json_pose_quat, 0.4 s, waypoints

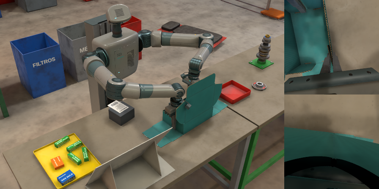R 654 -98 19, 0 0 -100, -11 -99 0, 2. L 575 134 47, 0 -14 -99, -100 9 -1, 9. Base. Camera 1545 -1245 1266, -58 57 -57, 71 71 -1
{"right": {"position": [0.654, -0.098, 0.019], "rotation": [0.001, -0.998, 0.057, -0.002], "gripper": 0.002}, "left": {"position": [0.575, 0.134, 0.047], "rotation": [0.047, 0.673, -0.737, 0.049], "gripper": 0.009}, "base": [0.000, 0.000, 0.000]}

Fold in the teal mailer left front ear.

{"right": {"position": [0.655, -0.099, 0.007], "rotation": [0.001, -0.998, 0.062, -0.001], "gripper": 0.000}, "left": {"position": [0.573, 0.136, 0.046], "rotation": [0.054, 0.669, -0.739, 0.048], "gripper": 0.040}}
